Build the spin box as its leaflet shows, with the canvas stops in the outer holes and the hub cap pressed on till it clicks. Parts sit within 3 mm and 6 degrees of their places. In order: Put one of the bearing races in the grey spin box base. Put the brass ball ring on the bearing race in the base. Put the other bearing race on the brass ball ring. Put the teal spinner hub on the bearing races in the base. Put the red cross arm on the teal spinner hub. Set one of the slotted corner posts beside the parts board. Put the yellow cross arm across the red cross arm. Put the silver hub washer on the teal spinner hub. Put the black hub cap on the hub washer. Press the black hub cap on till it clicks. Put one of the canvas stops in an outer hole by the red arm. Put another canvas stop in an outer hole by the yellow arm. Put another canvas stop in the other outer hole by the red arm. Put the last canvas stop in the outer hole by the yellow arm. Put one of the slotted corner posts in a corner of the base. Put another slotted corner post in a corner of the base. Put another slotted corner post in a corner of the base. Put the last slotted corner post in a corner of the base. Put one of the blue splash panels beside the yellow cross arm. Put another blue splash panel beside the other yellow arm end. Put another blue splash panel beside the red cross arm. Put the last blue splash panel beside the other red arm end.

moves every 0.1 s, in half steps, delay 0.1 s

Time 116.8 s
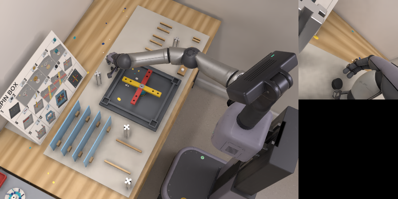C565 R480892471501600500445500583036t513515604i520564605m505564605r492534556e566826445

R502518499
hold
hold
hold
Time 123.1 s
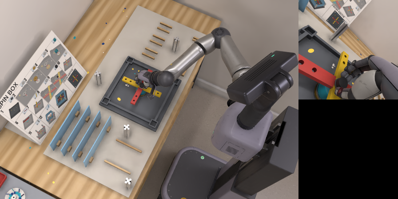C565 R515875438494600501425495566021t512520604i520554605m505554605r492537546e596818466

R501486497r500499504
Ri499502500r500499504
Rr500499504
R501498497499500498500r500499504
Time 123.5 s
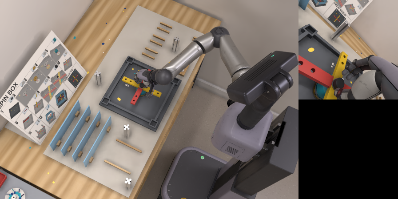C565 R515873438500600500425500566027t512519604i520558605m505559605r492535551e594817466

hold
hold
hold
Rt501505500i500496500m500495500
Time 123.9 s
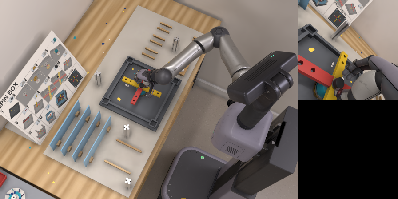C565 R515873438501600500425501566027t512519604i519559605m505559605r492534555e594817466

hold
Rt500505500m500495500
Rt500504500i500496500m500495500
Rt500503500m500495500
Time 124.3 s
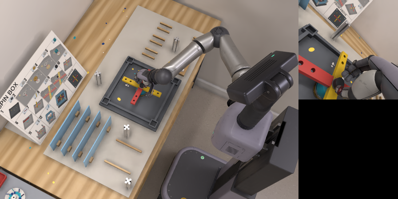C565 R515873438501600500425501566018t513524604i519555605m505554605r492534555e594817466

Rt500504500i500496500m500495500
Rt500504500i500496500m500495500
Rt500504500i500496500m500495500
Rt500504500i500496500m500495500
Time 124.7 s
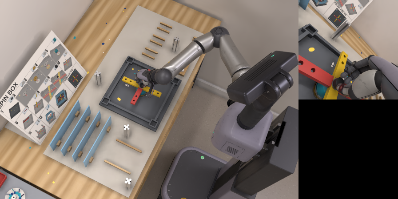C565 R515873438501600500425501566008t513528604i520551605m505548605r492534555e594817466

Rt500504500i500496500m500495500
Rt500504500i500496500
Rt500504500i500496500
R499500498t500504500i500495500
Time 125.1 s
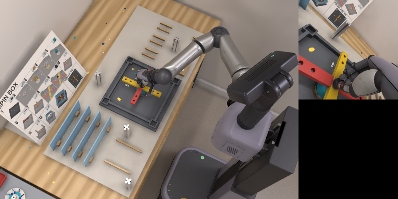C565 R515873438501600500425501566000t513533604i520546605m505542606r492534555e594817466

R499504498501500502500t500503499i500499500m500498499
R499508498t500508497i499497499m500496498r500500499
R499514498t501514494i498494497m500493496r500500497
R502518499t502517493i498492497m499492496
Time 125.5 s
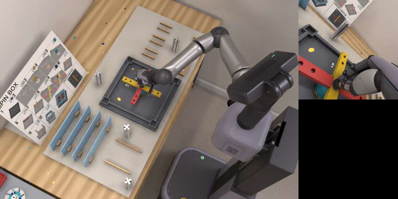C565 R515873438500600500425500566000t513536604i519544605m505541605r492534555e594817466

R502522499m499493496
R502522499r500500498
Rr500500498
R503518498r500500498
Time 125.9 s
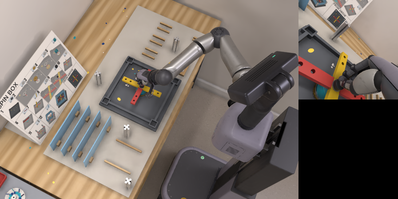C565 R515874438498600501425498566000t513538603i519542605m504539604r492534552e594817466

R503512498r500500498
R503504498r500500498
R502498499r500501498e503504501
R502494499r500501498
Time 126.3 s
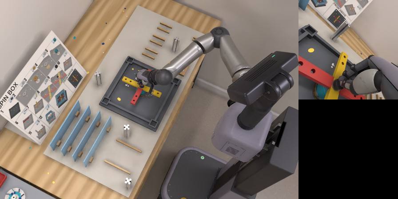C565 R515874438499600500425499566000t513538603i519543605m504539604r492534549e594817466

hold
R501494497r500501499
hold
hold
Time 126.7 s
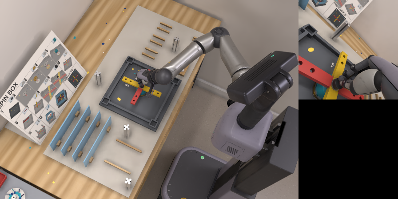C565 R515873438500600500425500567000t513539603i519543605m504539604r492536547e594817466

hold
Rt501509496i499495497m500497498r500501499
Rt500502498i500500499m500502500r500500501
Rt499489500i502512501m500513501r500498505
Rt499480501i501514501m501517501r500499506
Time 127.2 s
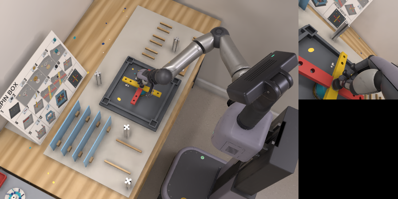C565 R515873438500600500425500566000t513538603i520544605m504540604r492536547e594817466

Ri500515501m501515501r500499505
Ri499508500m501511501r500499504
Ri499503499m500505500r500499503
hold
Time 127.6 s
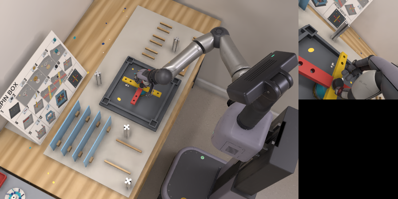C565 R515873438500600500425500566026t512520604i520559606m505558605r492534554e594817466

hold
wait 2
R501506497
R501514497
R501518497
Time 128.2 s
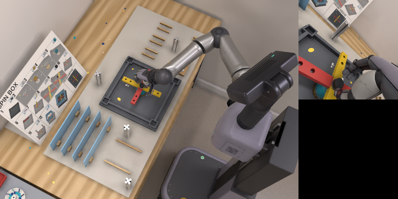C565 R515873438500600500425500566029t512518604i520560605m505560605r492534555e594817466

R499516498
R499510498
hold
hold
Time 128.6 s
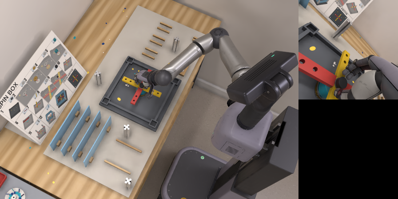C565 R515876438500600500425500566029t512518604i520560605m505560605r492534555e594818466

hold
Rt500504500i500497500m500496500
Ri500496500m500495500
Rt500504500i500496500
Rt500504500i500496500m500495500
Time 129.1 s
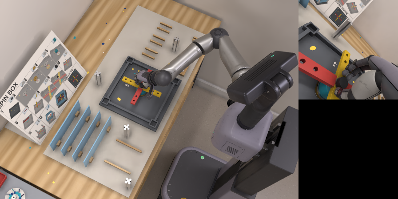C565 R515876438500600500425500566024t512521604i520557605m505557605r492534555e594818466

Ri500496500m500495500
Rt500501500i500496500m500495500
Rt500498500i500496500m501500500
Rt500501500i500499500m500499499
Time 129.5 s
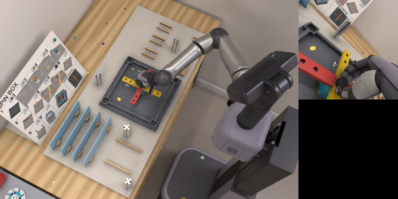C565 R515876438500600500425500566018t512522604i520552605m505553606r492534555e594818466

Rt501506499m500497499
Rt501511498i499498499m500495498r500500497
Rt501507499m500496499
R502498499t501505499i500498499
R503496498500502500500t500506498r500500498
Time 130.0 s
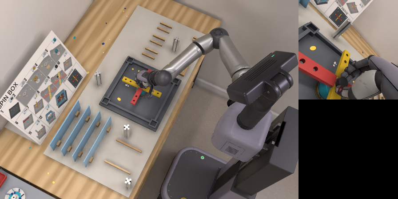C565 R515876438500600500425500566016t513523604i519552605m505552606r492534553e594818466

R503492498t500508498i500497499m500496498r500500498
R501490497r500500498
R501490497500500500500t500507498m500495498r500500498
Rr500500498
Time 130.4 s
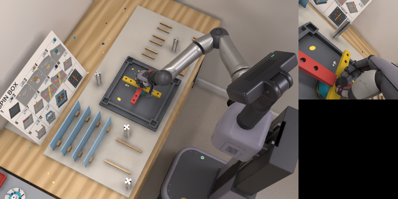C565 R515876438500600500426500567016t513524604i520552605m506553605r492534551e594818466

hold
hold
R499500498r500501499
R499502498
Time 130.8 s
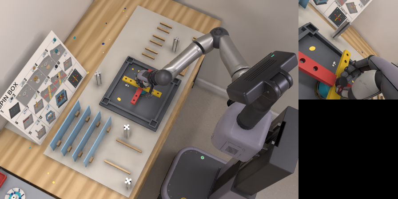C565 R515875438500600500426500567016t513524604i520552605m506552605r492534549e594818466

R499506498
R501506497
Rr500501499
hold
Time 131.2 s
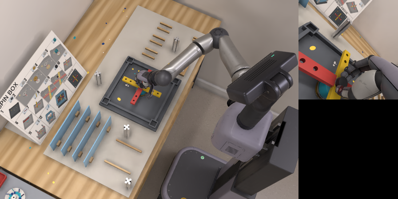C565 R515876438500600500426500567016t513524604i520552605m506552605r492535548e594818466

hold
R501498497t500503499i500498499m500498499
R501496497t500499500i500499500m500499500r500499501
Rt500499500i500502500m500502500
R501492497t500497500i500503500m500503500
R502480499t500497500i500504500m500504500
R507464503
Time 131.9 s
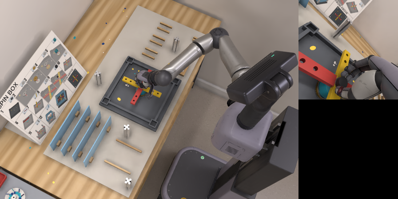C565 R515876438500600500426500567020t513522604i520554605m506554606r492535548e594818466

R527456521t500499500i500503500m500503500r500500502
R555456542r500499504
R581468566500498500500r500499505
R600480578r500499505
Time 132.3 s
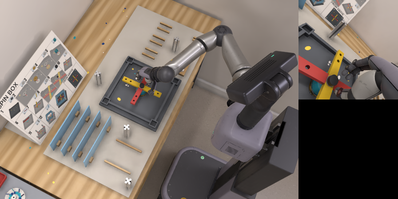C565 R519870441500600500426500567025t513520604i520558605m506558606r492535550e599815468

R608494584
R611502585
R611508588
R611512588
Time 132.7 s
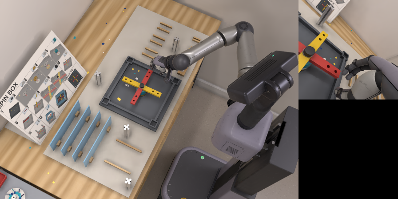C565 R535868455500600500425500566026t513520604i520558605m506559606r492533555e622812470

R611514588
R611518588
R611522588
R608528587
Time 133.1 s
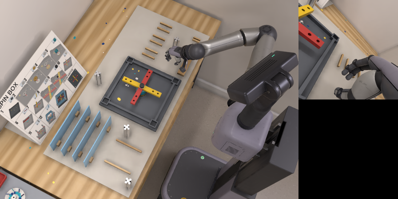C565 R553870469500600500425500566026t513520604i520558605m506559606r492534555e645810464

R603540583502500499500
R593548575
R570554556
R547550535
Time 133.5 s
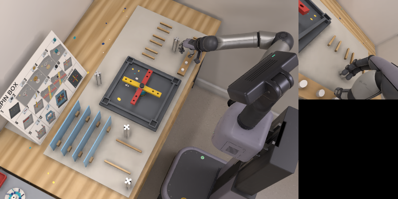C565 R571876483500600500425500566026t513520604i520558605m506559606r492534555e659809456

R522536517
R509518507
hold
hold
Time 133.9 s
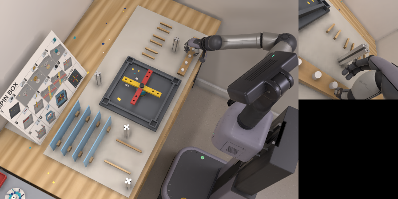C565 R577883488500600500425500566026t513520604i520558605m506559606r492534555e660809454

hold
hold
hold
R496498500
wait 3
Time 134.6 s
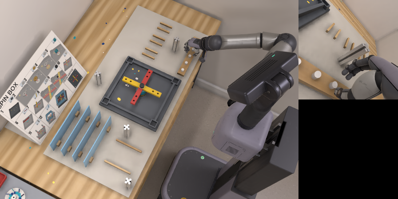C565 R576883488500600500425500566026t513520604i520558605m506559606r492534555e660809454

hold
R499514498
R502528499
R502540499
R500540500
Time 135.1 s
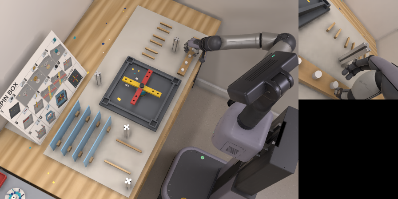C565 R576885488500600500425500566026t513520604i520558605m506559606r492534555e660809455

R499532498
R498522497
hold
hold
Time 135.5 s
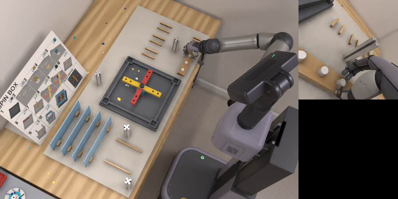C565 R577891488500600500425500566026t513520604i520558605m506559606r492534555e657810456

hold
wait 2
Rt500503500i499497500m500495499
Rt500504500i499496500m500494499
Rm500494500
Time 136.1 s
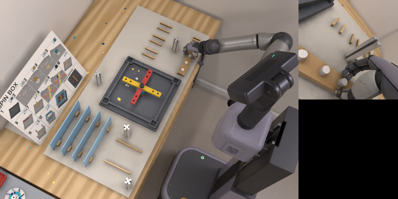C565 R577891488500600500425500566025t513520604i520558605m506558605r492534555e657810457

Rt500503500i500496500m500495500
Rt500503500i500496500m500495500
Rt500503500i500496500m500495500
Rt500503500i500496500m500495500
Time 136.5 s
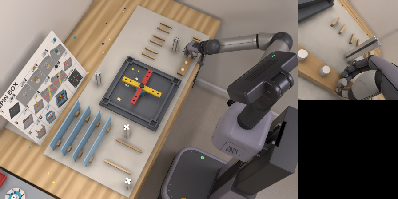C565 R577891488500600500425500566014t513524604i520553605m506550605r492534555e657810457

Rt500503500i500496500m500495500
Rt500499500i500496500m500500499
Ri500496500
Rt500501500i500499500m499498499
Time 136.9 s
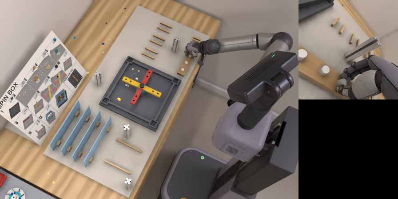C565 R577891488500600500425500566009t513526604i520548605m506547606r492534555e657810457

Rt500507498i500499499m499495499r500500499
R500496500t500507499r500500498
R500484500t500505499m500497499
R499468498r500500498
